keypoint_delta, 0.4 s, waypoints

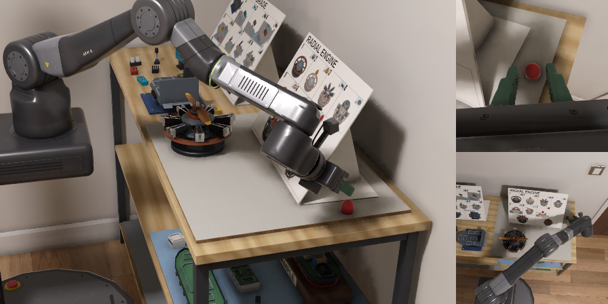R 250 750 1359, 59 64 49, 64 0 -77, 35. Base. Camera 836, 1 44 90, 100 -1 0

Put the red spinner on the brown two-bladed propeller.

R500516501501501499501500499 B499499500
